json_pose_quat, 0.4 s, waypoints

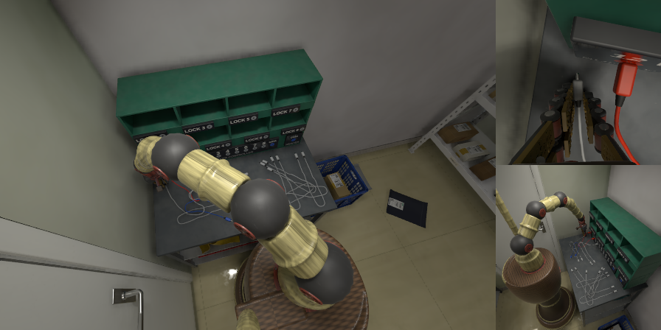R 607 465 823, 18 4 -98, 23 -97 0, 12. Base. Camera 44 182 1824, 48 -13 -87, -26 -97 1
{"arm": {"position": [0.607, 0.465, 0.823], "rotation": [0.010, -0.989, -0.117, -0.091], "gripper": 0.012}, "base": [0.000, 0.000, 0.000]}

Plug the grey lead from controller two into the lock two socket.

{"arm": {"position": [0.601, 0.458, 0.900], "rotation": [0.011, -0.991, -0.094, -0.099], "gripper": 0.000}}
